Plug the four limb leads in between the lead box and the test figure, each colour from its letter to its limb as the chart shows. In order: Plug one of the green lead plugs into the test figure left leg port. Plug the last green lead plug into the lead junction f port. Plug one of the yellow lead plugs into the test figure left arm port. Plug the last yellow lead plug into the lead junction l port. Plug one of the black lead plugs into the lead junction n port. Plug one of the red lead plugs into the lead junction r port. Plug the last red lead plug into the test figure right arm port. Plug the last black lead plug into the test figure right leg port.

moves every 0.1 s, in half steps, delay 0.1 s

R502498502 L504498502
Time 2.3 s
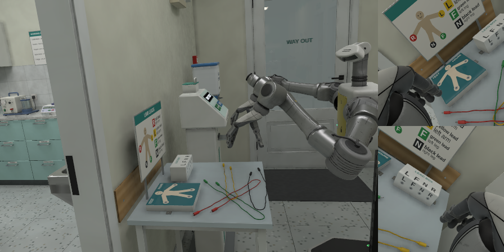C513 R567601645500600500405500530103t509490633i525612635m507613635r489613631e631555715 L548592535500600500595500470103t509510633i525388635m507387635r489387631e614588464

Li499500500m500502500
Li497500500m499521498r499511501
Li494500500m498547484r499545493
Li493500500m500558458r500563468
Lm501542454r501554444
Li497500500m502518467r502525449
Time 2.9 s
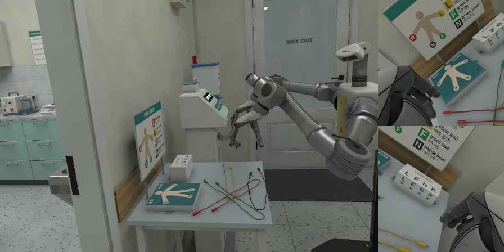C513 R567601645500600500405500530103t509490633i525612635m507613635r489613631e631555715 L548592535500600500595500470078t509510633i518387634m505444607r487444612e614588464

hold
Lm500502493
Lt500498501i500503501m500500495
L500496504502496494500t501494501i500507501m500500496
L499494510503490486500t501491501i500510501
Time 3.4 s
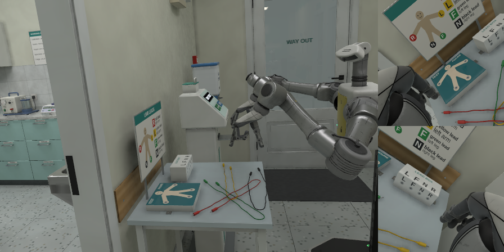C513 R567601645500600500405500530103t509490633i525612635m507613635r489613631e631555715 L548592535501600500595499470072t509509633i516389635m506453581r489457572e614587464

L495496518504482476500t502490500i500510500e465468521
L492502525508474467500t501493500i500510500e462458523
L490506529511468463500i500510497e460458527
L490508531515466463500t501498498i500511493e470462522
L488512533519462464500t501494499i500510490e477466518
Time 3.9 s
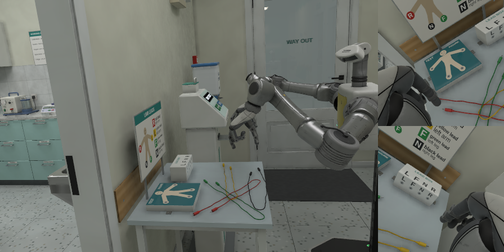C513 R567601645500600500405500530103t509490633i525612635m507613635r489613631e631555715 L547593541526596510596475490051t511498634i516408634m507453580r489457572e605578470

L487518535522458468500t502491496i500510491e479488518
L483524539524456476500t502490493i500509495
L479526546527454484500t503490490i501510498
L477534548526452494500t502490492i501510500
L476540552524452504500t502490495i501505500
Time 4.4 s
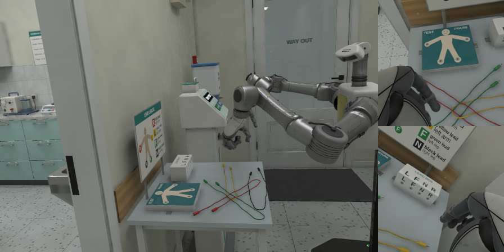C513 R567601645500600500405500530103t509490633i525612635m507613635r489613631e631554715 L542599553538582543586452518029t514484625i517424624m507453580r489457572e601580474

L472546556521452516500t502492498i501505500e497568516
L468554559518454525500t501494500e496586526
L465562563513458535500t501495500e495596536
L463570567507462544500t501497500
L465578569502472548500t501495500
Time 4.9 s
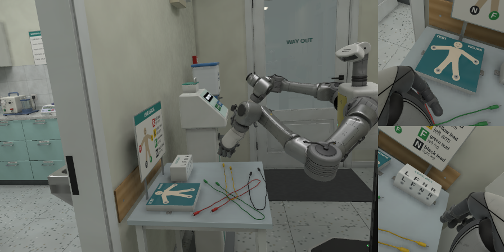C513 R567601645500600500405500530103t509490633i525612635m507613635r489613631e631555715 L532613568501577564582463544015t516473622i518430624m507453580r489457572e600601481

L469588566494486549500t500498500
L478598560487504541500t500497499i500505498m500500499r500500499
L490606551482522529500t500499500i499501500m500499500e514560531
R504498500 L499602540479530518500t500498500i500502500m500499500e513536515
L504592532483532509500t501494499i501504499m500500498r500500498e509526511
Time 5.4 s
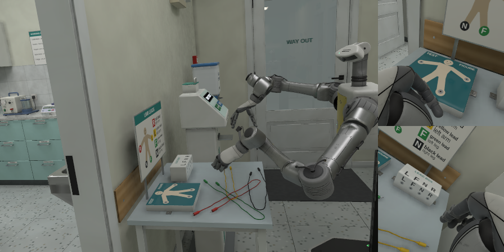C513 R567601645500600500405500530103t509490633i525612635m507613635r489613631e631554715 L524638583476578558589494545010t516469622i518432623m507453580r489457571e602619490

L504576526488524505500t500499500i500499500m500500501r501500500e505524514
L500562524492514503500m500500501r500500501e503524518
L499538516496506502500r500500501
L503516508
hold
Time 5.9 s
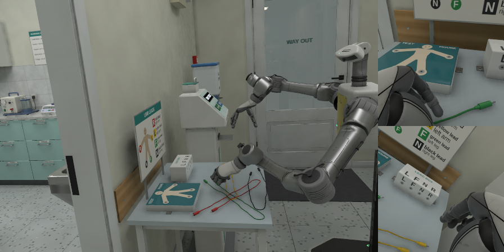C513 R567601645500600500405500530103t509490633i525612635m507613635r489613631e631554715 L524654589482582554595500531009t517468622i518431624m507453580r489457571e604623493

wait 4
L502496502
hold
hold
L502496502
L499500516
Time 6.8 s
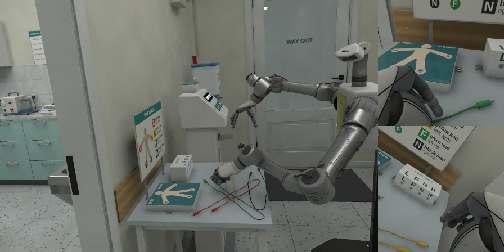C513 R567601645500600500405500530103t509490633i525612635m507613635r489613631e631554715 L524654589482582554595500531010t517468622i518431624m507453580r489457571e604623494

L494506531
L493514539500502500500
L493520539
L494524531
L497526520
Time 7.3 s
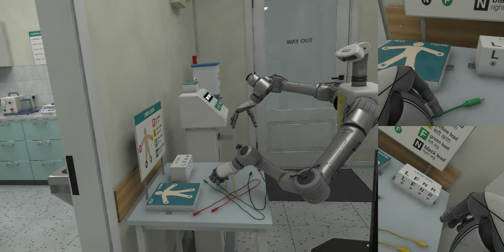C513 R567601645500600500405500530103t509490633i525612635m507613635r489613631e631554715 L522658597483582554595500530010t517468622i518431624m507453580r489457571e601627502

L501524510
L502518504t500499500i500502500e501506508
L502510502t500496500i500505500
L502504502
Lt501496500i501505500
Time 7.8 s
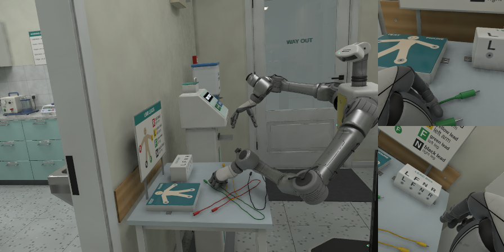C513 R567601645500600500405500530103t509490633i525612635m507613635r489613631e631554715 L522663599482582554595500530006t517466622i518434624m507453580r489457571e602629503

L502500500t501496500i501505500
Lt501496500i501505500
Lt500496500i500505500
Lt500496499i500505498
Lt501487495i502513492m500500497r500500497
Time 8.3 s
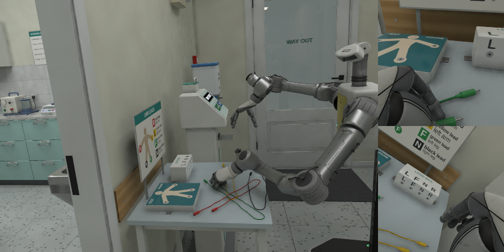C513 R567601645500600500405500530103t509490633i525612635m507613635r489613631e631554715 L522663599482582555595500530000t518462622i519438625m507453580r489457571e602629503

L502496502t502479490i504521486
L502488502t502477489i505522485m500500496r500500497
L502476500t503476489i505522486m500500497r500500497
L502468500t502476489m500500497r500500497
L502464500t502476489m500500497r500500497
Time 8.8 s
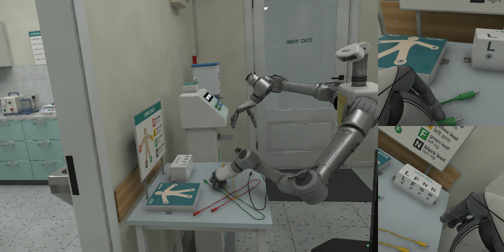C513 R567601645500600500405500530103t509490633i525612635m507613635r489613631e631554715 L522661599482582555595500531000t518460622i519440623m507453575r489456567e601628503

L502464500t503476489m500500497r500499497
L502474500t503476489m500500497r500499497
Lt503477489m500500497r500499497
Lt503477489m500500497r500499497
Lt502477489m500500497
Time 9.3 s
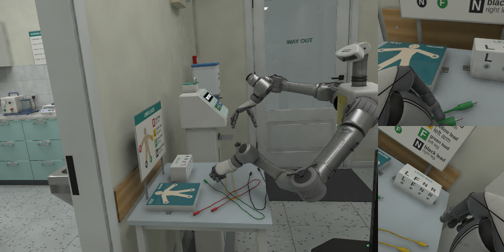C513 R567601645500600500405500530103t509490633i525612635m507613635r489613631e631554715 L522655599482582555595500531000t518460622i519440623m507453571r489455562e600626503

L500494500498500500500t502477489m500499498r500499499
L494474496488502497500t502476489m500499498r500499499
L485456493475506492500t502476489e451440514
L475454490463508489500t502476489e438420525
L467462484453510485500t502477488
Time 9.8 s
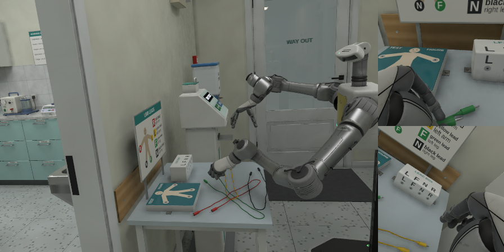C513 R567601645500600500405500530103t509490633i525612635m507613635r489613631e631554715 L520650598487588545596500528000t518460622i519440623m507452568r489454560e592616505

L463468483447510486500t502477488
L462472481445510486500t502477489
L463476483443510488500t502477489i505521487
L463478483443512488500t502477489
L465480483443512490500t502477489
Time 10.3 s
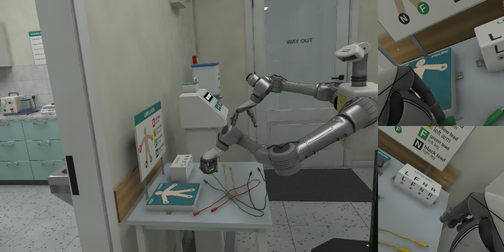C513 R567601645500600500405500530103t509490633i525612635m507613635r489613631e631554715 L510644591500600500598500519000t518460622i519440623m507452567r489454560e579599520

L465482485443510492500t502477488
L465482485443510494500t502476488
L463482483443510494500t502476488
L462482481444512496500t502476488e488470583
L460484481444512496500t502477488e494478587
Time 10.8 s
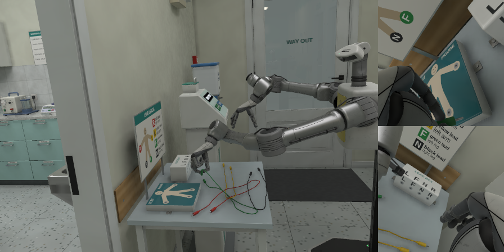C513 R567601645500600500405500530103t509490633i525612635m507613635r489613631e631554715 L500639584505587451600499510000t518460622i519440623m507452567r489454560e574589539

L460490477446512498500t502477488e498490584
L462498477448510500500t502476488
L468516474456510501500t502476488
L476532476464510501500t502476488
L486544479474508502500t502476488
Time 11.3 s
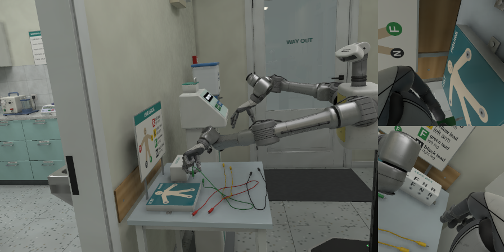C513 R567601645500600500405500530103t509490633i525612635m507613635r489613631e631554715 L490638577502557418600499502000t518460622i519440623m507452567r489454560e575590557

L495540486486504503500t502476488
L502526494t502476488
L504510496t502476488
L504502500500502500500t502476488
L504500498500502500500t502476488
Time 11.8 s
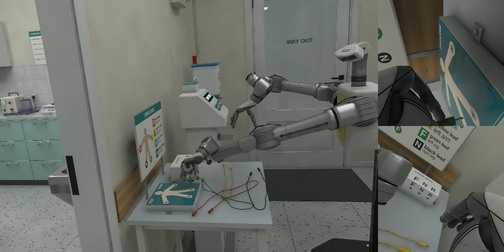C513 R567601645500600500405500530103t509490633i525612635m507613635r489613631e631554715 L488645574500549413600500500000t518460622i519440623m507452567r489454560e577595560

Lt502476488
Lt502476488
Lt502476488
Lt502476488
Lt502476488
L506498498t502476488
Lt502476488
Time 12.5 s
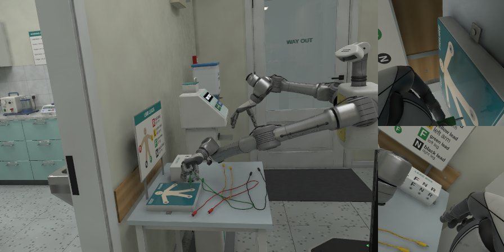C513 R567601645500600500405500530103t509490633i525612635m507613635r489613631e631554715 L488645574499549413600500499000t518460622i519440623m507452567r489454560e577595559

Lt502476488
Lt502476488
Lt502476488
L504500498t502476488
L504504498t502476488
L504508498t502476488
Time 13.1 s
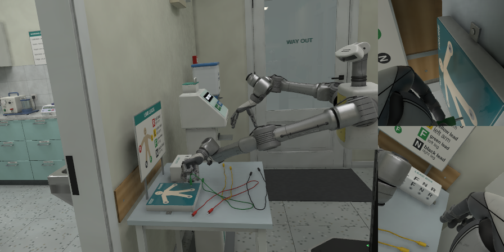C513 R567601645500600500405500530103t509490633i525612635m507613635r489613631e631554715 L488646574499549413600500499000t518460622i519440623m507452567r489454560e577595559

L504508500t502476488
L504510500t501476488
L504508500t501476488
L504506498t501476488
L504504498t501476488i504521488
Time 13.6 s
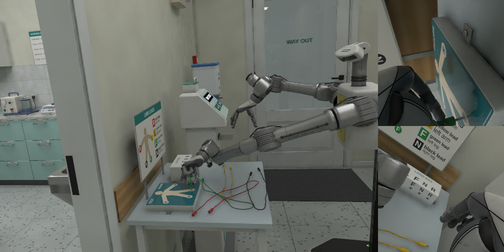C513 R567601645500600500405500530103t509490633i525612635m507613635r489613631e631554715 L488648574499549413600500499000t518460622i519440623m507452567r489454560e578597561

L504504498t501476488
L504502498t501476488
Lt501476488i504521487
Lt502476488
Lt502476488
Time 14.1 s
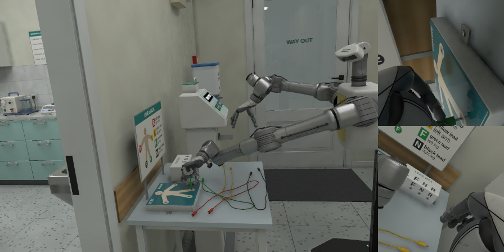C513 R567601645500600500405500530103t509490633i525612635m507613635r489613631e631554715 L488649574499549413600500499000t518460622i519440623m507452567r489454560e578597561

Lt501476488
L504500498t501476488
L504502498t501476488
L504506498t501476488
L504508498t501476488
L504510498t501476488
